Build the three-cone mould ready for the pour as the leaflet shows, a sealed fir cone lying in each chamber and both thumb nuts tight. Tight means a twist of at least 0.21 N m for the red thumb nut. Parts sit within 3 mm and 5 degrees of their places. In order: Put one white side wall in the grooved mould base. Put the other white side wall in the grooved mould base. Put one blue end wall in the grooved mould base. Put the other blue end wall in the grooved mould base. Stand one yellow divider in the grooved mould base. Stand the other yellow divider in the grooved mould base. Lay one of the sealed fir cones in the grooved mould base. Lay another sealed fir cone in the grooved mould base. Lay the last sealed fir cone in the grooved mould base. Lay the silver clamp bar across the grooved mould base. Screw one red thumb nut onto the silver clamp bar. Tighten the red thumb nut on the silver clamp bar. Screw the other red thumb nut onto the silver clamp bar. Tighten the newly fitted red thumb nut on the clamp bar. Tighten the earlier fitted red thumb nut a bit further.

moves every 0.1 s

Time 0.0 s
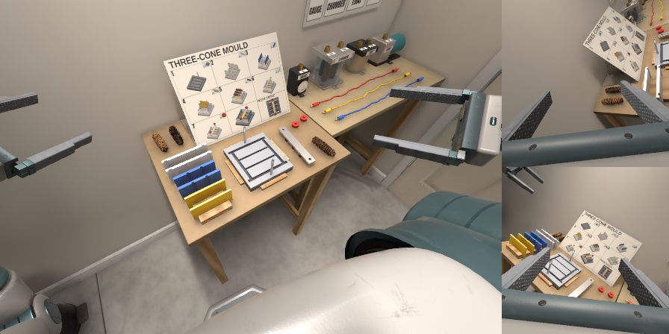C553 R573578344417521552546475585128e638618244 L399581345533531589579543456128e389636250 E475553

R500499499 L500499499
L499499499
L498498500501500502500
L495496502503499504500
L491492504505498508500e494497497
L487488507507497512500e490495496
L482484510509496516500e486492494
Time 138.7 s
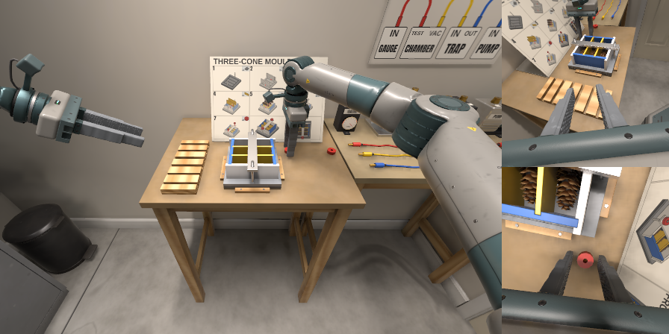C540 R536616407501600500495500600046e587553339 L435575366574557535543500409040e341549270 E500540

R501504499501500501500
R501501499501500501460
R501500499501500501460
R501499499500500500460
R500499499500500500490
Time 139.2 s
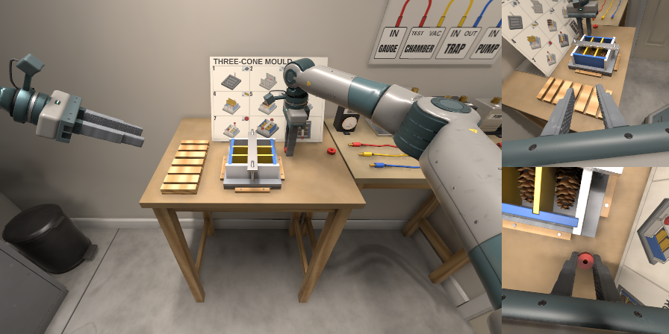C540 R536617407500600500495500600027e588554339 L435575366574557535543500409040e341549270 E500540

R500499499500500500490
R500499499500500500490
hold
R501499498
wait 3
R501499499
hold
hold
R501487499
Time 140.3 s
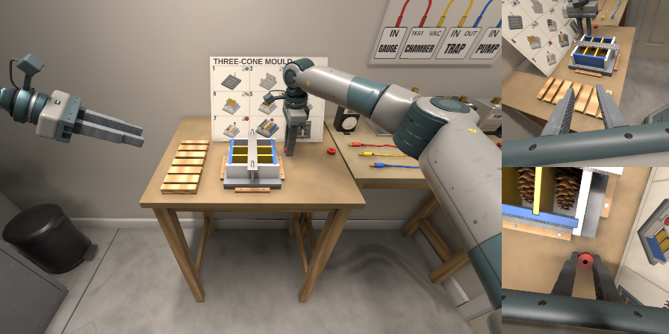C540 R536617407500600500495500600027e588554339 L435575366574557535542500409040e342549270 E500540

R501474499
R500455499
R498443499500498500500
R489437498500489500500
R476441497500477500500
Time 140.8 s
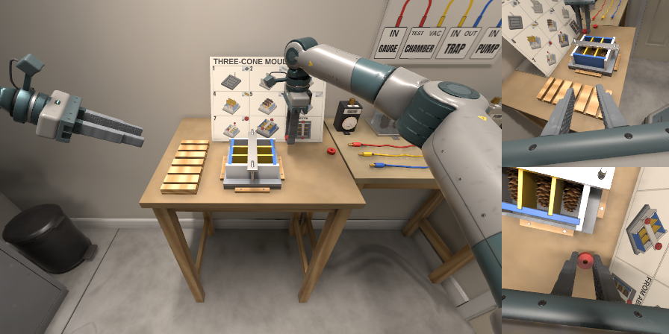C540 R535602407500600500493500600027e585545339 L435575366574557535543500409040e341549270 E500540

R458455496500462500500
R443471496500449500500
R435485496500442500500
R435493495500441500500
R444497496500449500500
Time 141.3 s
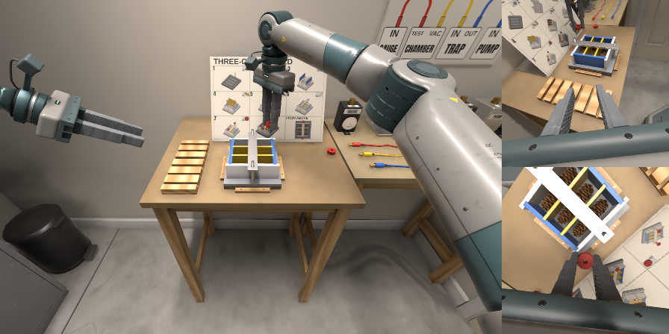C540 R515590407500600500437500577027e567539340 L435575366574557535543500409040e342549270 E500540

R456498496501459500500
R472498497501474500500
hold
hold
R499499499500498501500
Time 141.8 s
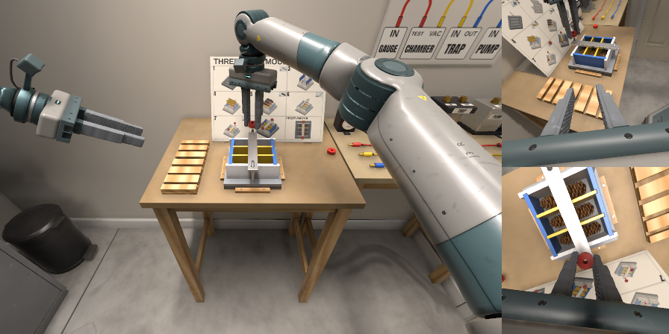C540 R504590406501600500413500550027e556538340 L435575366574557535543500409040e342549270 E500540

hold
hold
hold
R502500498
R502501499
R502502499
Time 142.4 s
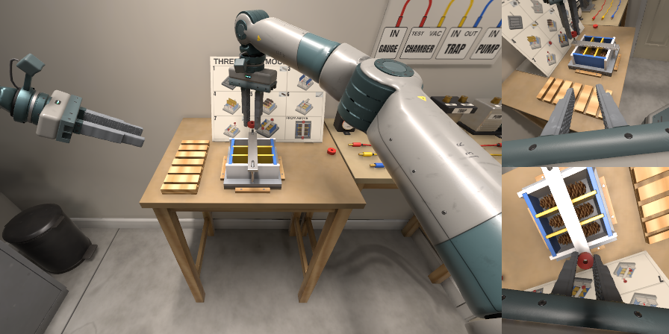C540 R504590406500600500413500549027e556538340 L435575366574557535542500409040e342549270 E500540

R502503499
R502504498
R502505498
R501507498
R501509498
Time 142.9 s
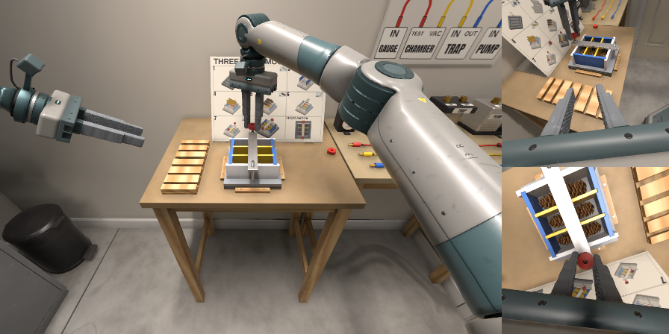C540 R504592406500600500413500549027e557539340 L435575366574557535543500409040e342549270 E500540

R501510498
R501510498
hold
R501503499500500500500
hold
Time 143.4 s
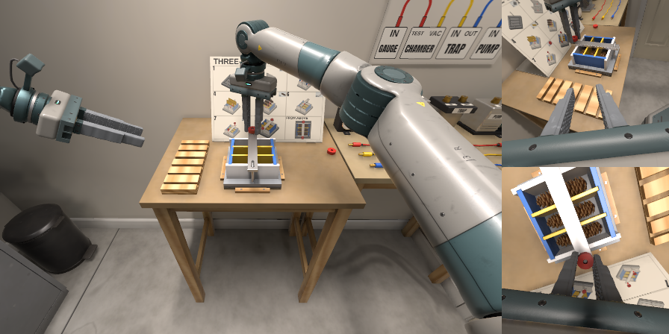C540 R504595406500600500413500549027e558541341 L435575366574557535543500409040e342549270 E500540

hold
hold
R500501498500522500500
R500501498500544500500
R500501498500563500500
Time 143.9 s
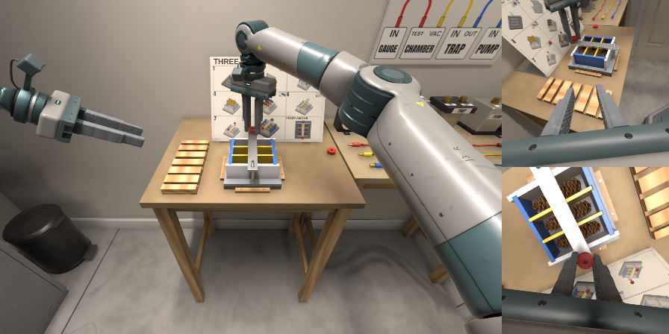C540 R504595406500600500422500562027e557541341 L435575366574557535543500409040e342549270 E500540

R500501498500571500500
R500501498500574500500
R500501498500575500500
R500501498500576500500
R500501498500576500500
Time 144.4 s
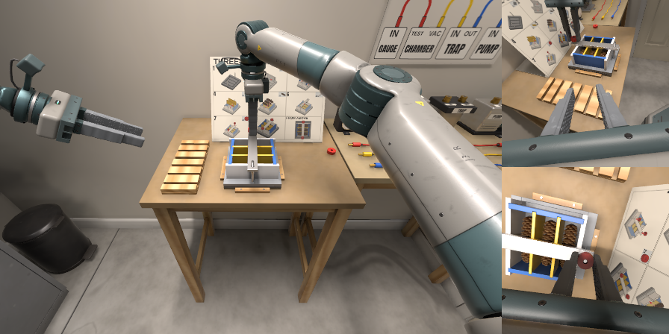C540 R504595406500600500504500600027e557541341 L435575366574557535542500409040e342549270 E500540

R500501498500576500500
R500501498500576500500
R500501498500576500500
R500501498500576500500
R500501498500576500500
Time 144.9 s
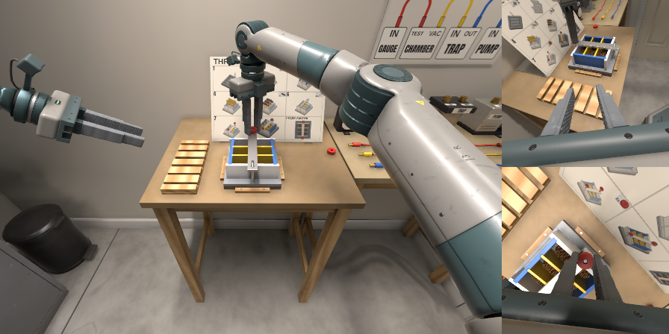C540 R504595406500600500586500551027e557540341 L435575366574557535543500409040e342549270 E500540

R500501498500576500500
R500501498500576500500
R500501498500576500500
R500501498500576500500
R500501498500576500500
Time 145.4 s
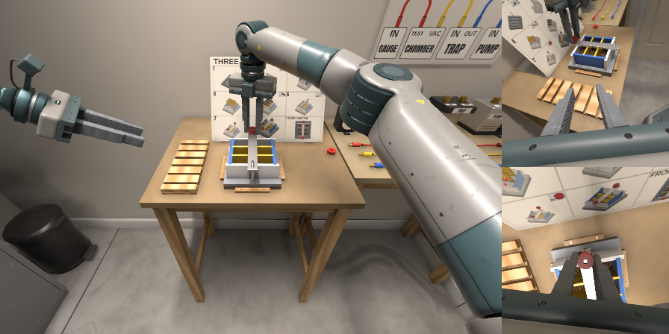C540 R504595406500600500590500457027e557540341 L435575366574557535543500409040e342549270 E500540

R500501498500576500500
R500501498500576500500
R500501498500576499500
R500500498500576499500
R500500498500576499500
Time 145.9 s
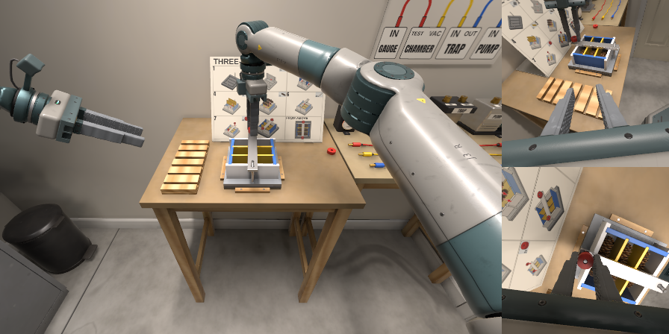C540 R504595406500600500514500401027e558539341 L435575366574557535543500409040e342549270 E500540

R500500498500572500500
R500500498500554500500
hold
R501500498500515500500
hold
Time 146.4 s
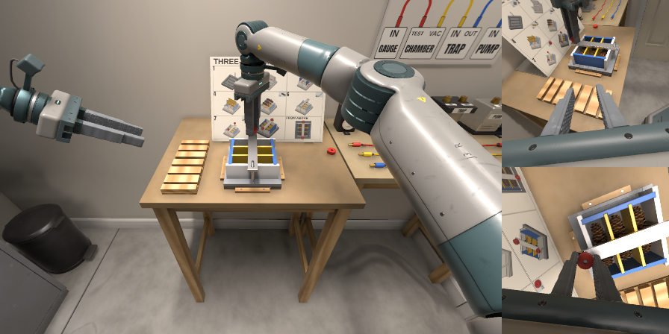C540 R504595406500600500450500413027e558539340 L435575366574557535543500409040e342549270 E500540

hold
hold
hold
R500500498500500500510
hold
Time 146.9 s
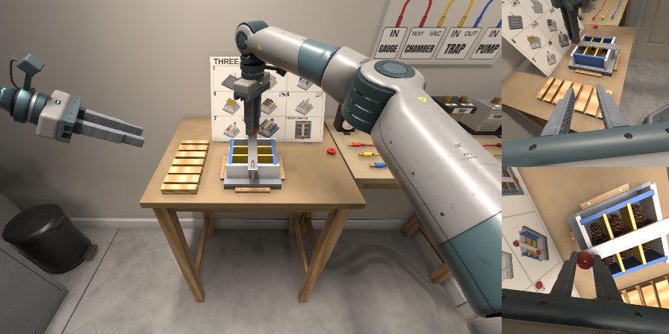C540 R504595406500600500449500414037e558539340 L435575366574557535543500409040e342549270 E500540

hold
hold
R501499499500496500500
R501499499500477500500
R501499499500455500500
R501499498500436500500
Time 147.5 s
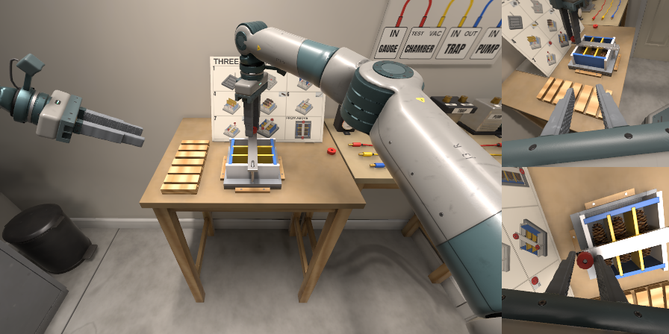C540 R504595406500600500464500407037e557539340 L435575366574557535543500409040e342549270 E500540

R502499498500427500500
R502499498500423500500
R502499499499422500500
R501499499499421500500
R500499499499421500500
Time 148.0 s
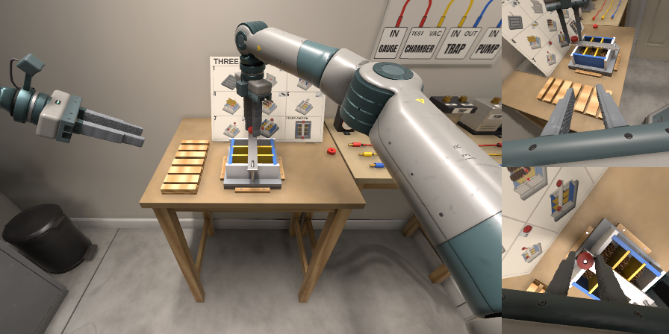C540 R504595406501600500558500419037e557540340 L435575366574557535543500409040e342549270 E500540

R501499498500421501500
R501499498500421501500
R502499498500421501500
R501499499500421500500
R501499499500421500500
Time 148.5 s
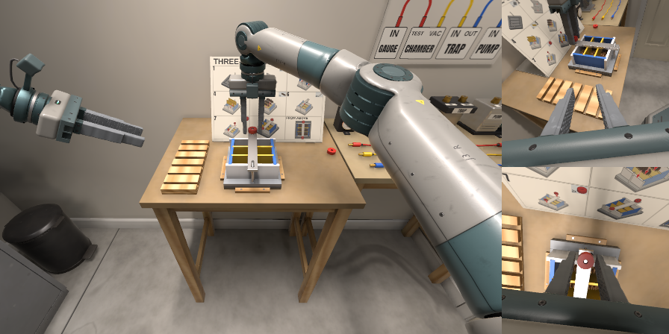C540 R504595406500600500600500509037e557540341 L435575366574557535543500409040e342549270 E500540

R501499499500421500500
R501499498500421500500
R501499498499421500500
R501499498499421500500
R501499498499421501500
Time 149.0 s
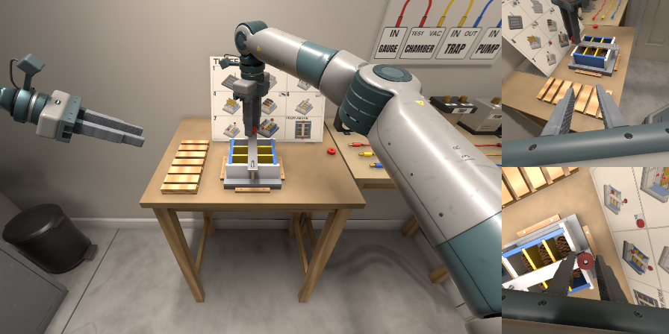C540 R504595406501600500543500590037e557540341 L435575366574557535543500409040e342549270 E500540

R501499499500421501500
R502499499500421501500
R501498499500421500500
R501498498500421500500
R501498498500421500500
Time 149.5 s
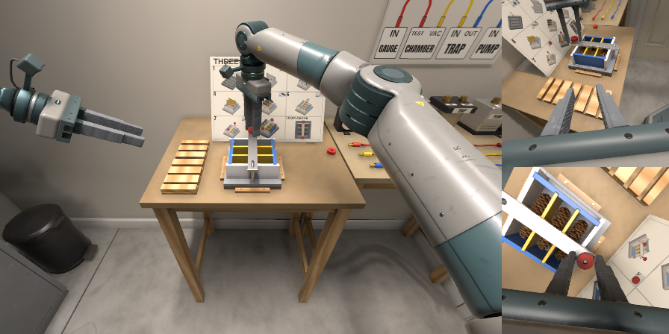C540 R504595406500600500444500583037e557541341 L435575366574557535543500409040e342549270 E500540

R501499498500421500500
R501499499499421500500
R501499499499421500500
R501499499500421500500
R501499499500425500500
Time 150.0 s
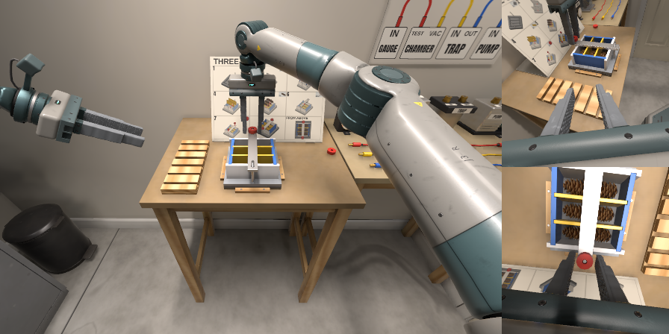C540 R504595406500600500400500495037e557541341 L435575366574557535543500409040e342549270 E500540

R502499498500444500500
hold
R501499498
R501499499500495500463
hold
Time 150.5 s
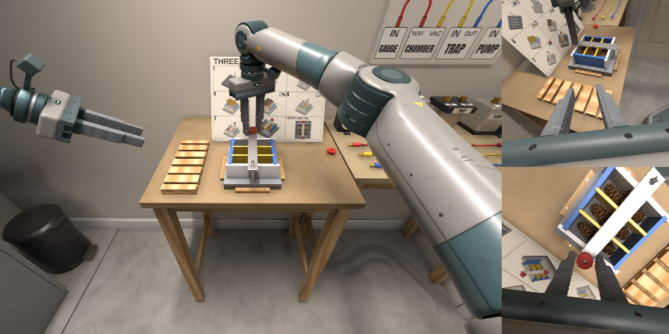C540 R504595406501600500414500448033e557541341 L435575366574557535543500409040e342549270 E500540

hold
hold
R501499498500504500500
R501499498500523500500
R501499498501545500500
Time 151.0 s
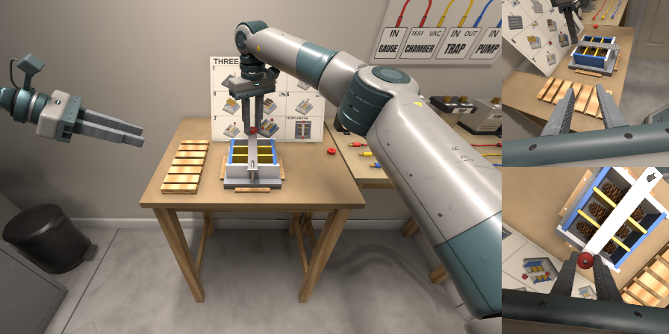C540 R504595406501600500410500457029e557541341 L435575366574557535543500409040e342549270 E500540

R501499498501564500500
R501499498501574500500
R500499498501577500500
R500499498501578500500
R500499498501579500500
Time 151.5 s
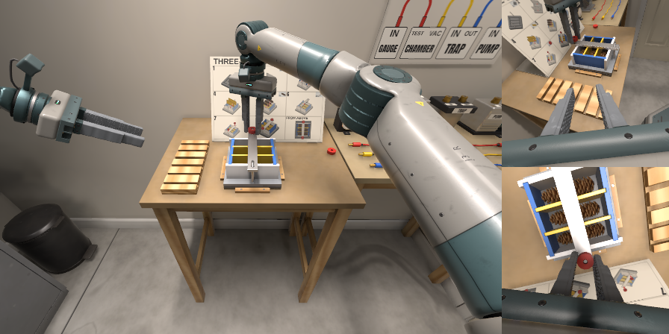C540 R504595406500600500413500549029e557541341 L435575366574557535543500409040e342549270 E500540

R500499498500579500500
R501499498500579500500
R501499498500579500500
R501499498500579500500
R501499498500579500500
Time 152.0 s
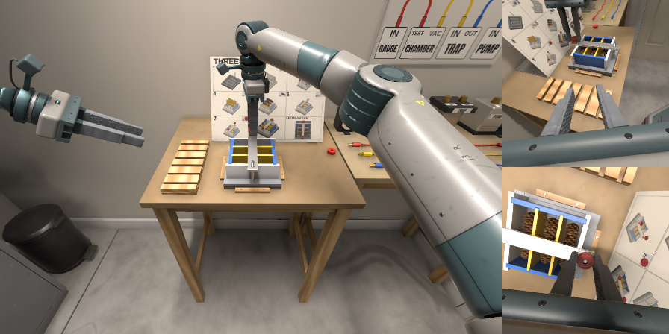C540 R504595406500600500498500600029e557541341 L435575366574557535543500409040e342549270 E500540

R500499498501579500500
R500499498501579499500
R500499498500579499500
R500499498500579499500
R500499498501579500500
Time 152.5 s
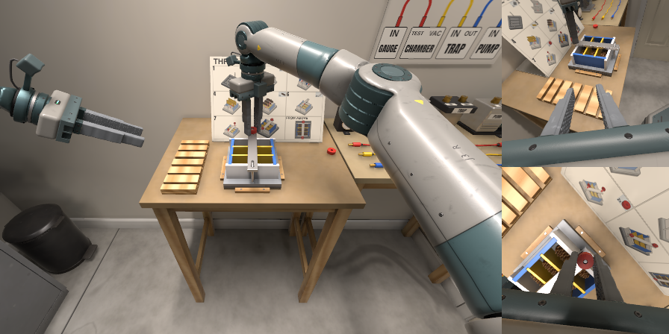C540 R504595406500600500585500553029e557540340 L435575366574557535543500409040e342549270 E500540

R501499498501579500500
R501499498501579500500
R501499498501579499500
R501499498500579499500
R500499498500579499500
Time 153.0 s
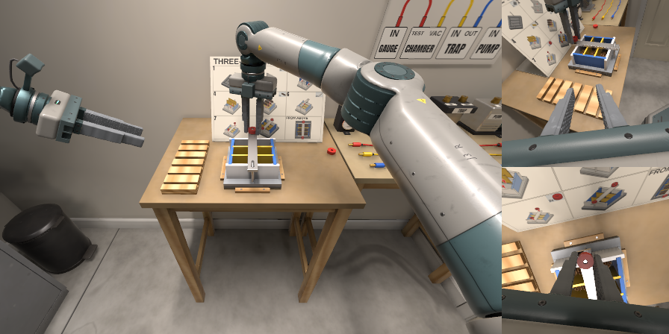C540 R504595406500600500589500454029e558540340 L435575366574557535543500409040e342549270 E500540

R500499498500579499500
R500499498500579499500
R501499498500579499500
R501499498500579499500
R501499498500579500500
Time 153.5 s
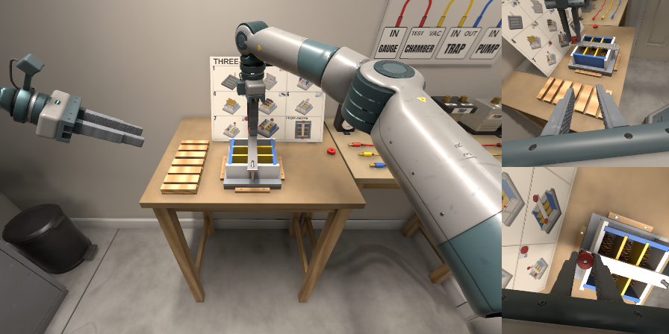C540 R504595406500600500506500400029e558539340 L435575366574557535543500409040e342549270 E500540

R501499498500576500500
R501499498500556500500
R501499498500534500500
hold
hold
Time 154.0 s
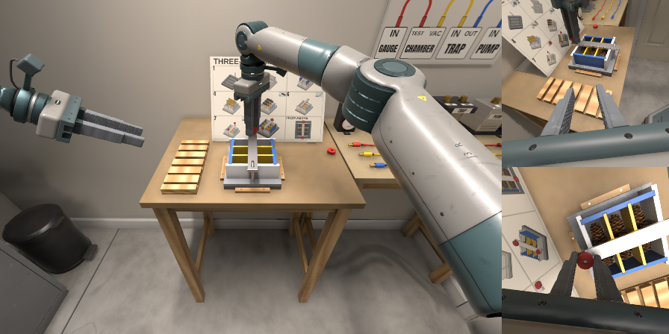C540 R504595406500600500449500414029e558538340 L435575366574557535543500409040e342549270 E500540

hold
hold
R500499498500500500510
R500499498500500500508
hold
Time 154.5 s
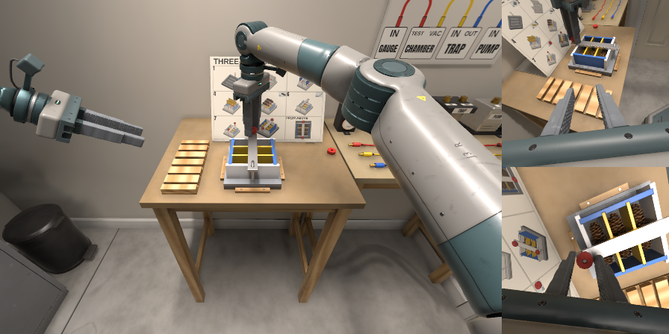C540 R503595406500600500448500414037e558538340 L435575366574557535542500409040e342549270 E500540

hold
R502499499500496500500
R502499499500477500500
R502499499500455500500
R501499499500436500500
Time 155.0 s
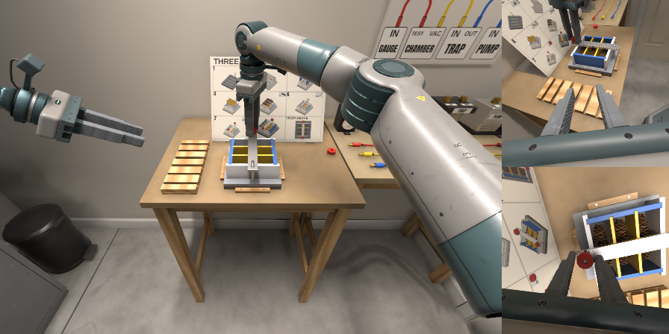C540 R504595406500600500472500404037e557538340 L435575366574557535543500409040e342549270 E500540

R501499499500427500500
R501499498500423500500
R501499498500422500500
R501499498500421501500
R501499499500421501500
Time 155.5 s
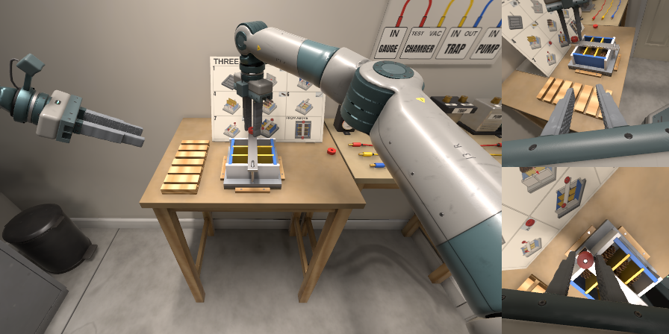C540 R504595406500600500566500425037e558539340 L435575366574557535543500409040e342549270 E500540

R501499499500421500500
R501499499500421500500
R501499498500421500500
R501499498499421500500
R501499498499421500500
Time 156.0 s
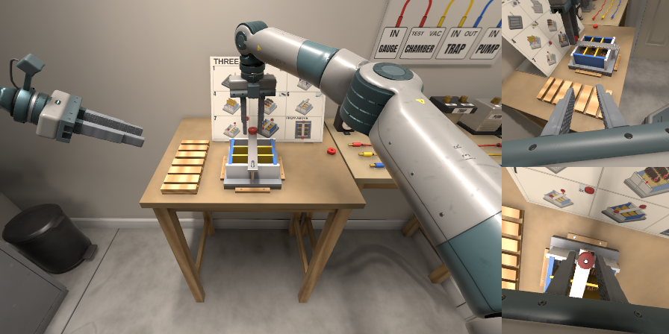C540 R504595406501600500598499519037e558540340 L435575366574557535543500409040e342549270 E500540

R501499499500421500500
R501499499500421501500
R502499499500421501500
R502499499499421501500
R502499498500421500500
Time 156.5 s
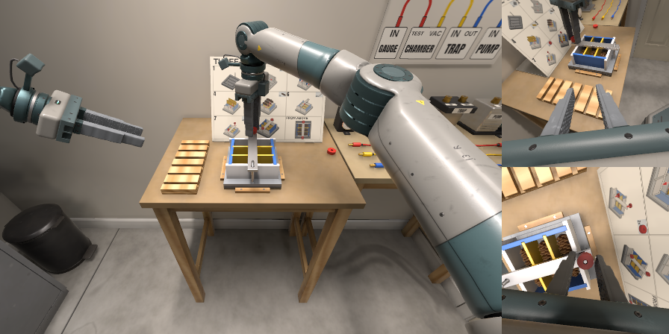C540 R504595406500600500534500594037e558540341 L435575366574557535543500409040e342549270 E500540

R501500498500421500500
R501499498500421500500
R501499498500421500500
R501499498499421500500
R501499498499421500500
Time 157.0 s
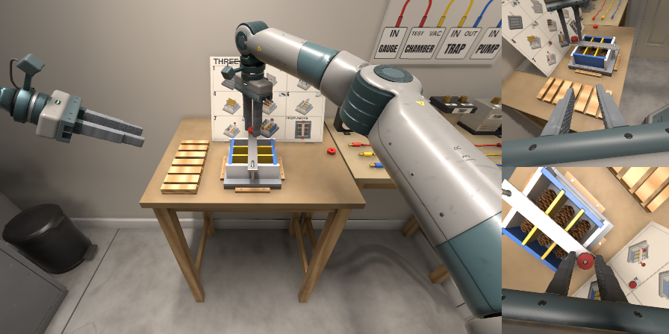C540 R504595406500600500437500577037e558541341 L435575366574557535543500409040e342549270 E500540

R501499499499421500500
R501499499500421500500
R501499499500421501500
R501499499500421501500
R501499499500425500500
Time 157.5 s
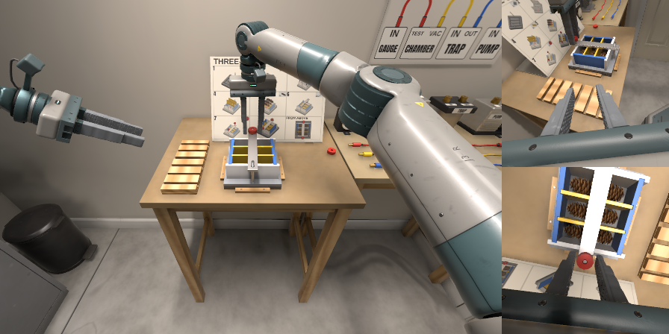C540 R504595406500600500401500485037e557541341 L435575366574557535543500409040e342549270 E500540

R501499498500444500500
R501499498500466500500
hold
R502499499500495500463
hold
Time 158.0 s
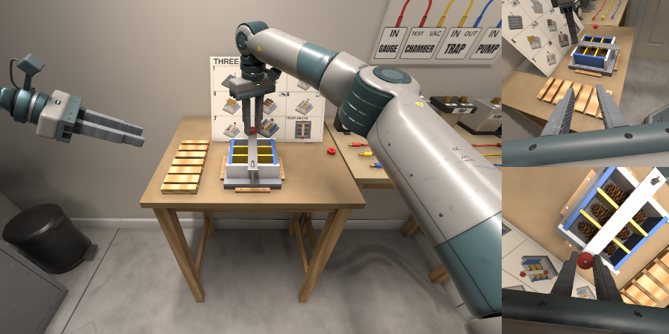C540 R504595406500600500415500448028e557541341 L435575366574557535543500409040e342549270 E500540

hold
hold
R500499498500504500500
R501499498500523500500
R500499498501545500500
R501499498501564500500
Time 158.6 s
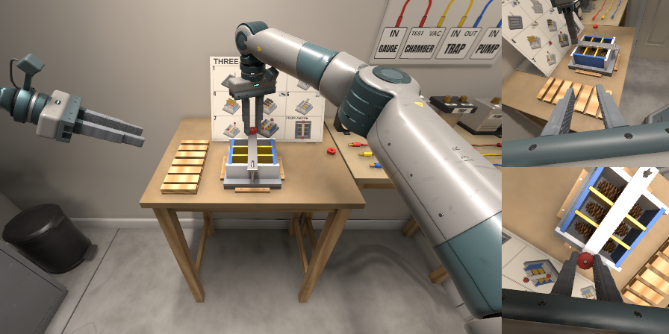C540 R504595406500600500407500464028e557541341 L435575366574557535543500409040e342549270 E500540

R501499498501573500500
R501499498500577500500
R501499498500578500500
R501499498500579500500
R501499498500579500500
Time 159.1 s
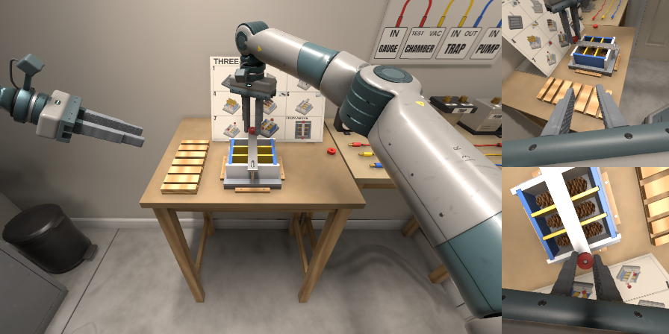C540 R504595406500600500418500557028e558541341 L435575366574557535543500409040e342549270 E500540

R501499498500579500500
R501499498500579500500
R501499498500579500500
R501499498500579500500
R501499498500579500500
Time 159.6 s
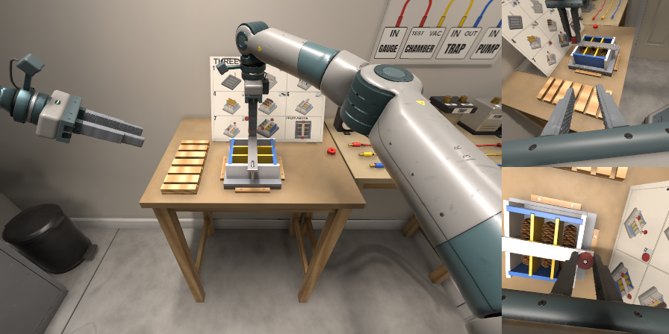C540 R504596406500600500508500600028e558540341 L435575366574557535543500409040e342549270 E500540

R501499498500579499500
R501499498500579499500
R501499498500579499500
R501499498501579500500
R501499498501579500500
